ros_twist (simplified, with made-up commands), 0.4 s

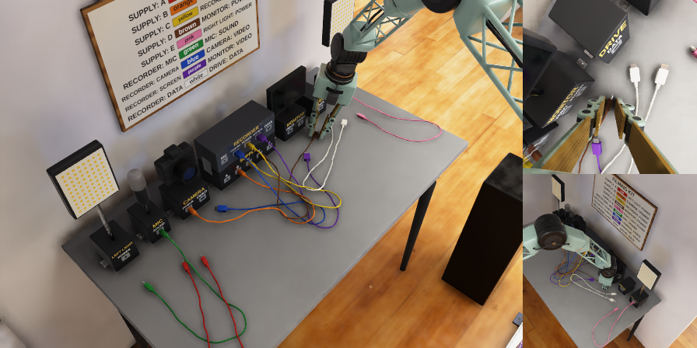R 966 -262 30, 19 12 -97, -82 -52 -23, 23. Base. Camera 211 726 1168, 49 -46 -74, -72 -69 -4

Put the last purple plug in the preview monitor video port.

twist: {linear: {x: -0.031, y: 0.070, z: 0.091}, angular: {x: -0.18, y: 0.05, z: 0.13}}
gripper: {position: 0.036}
cmd_vel: {linear: {x: 0.000, y: 0.000}, angular: {z: 0.000}}
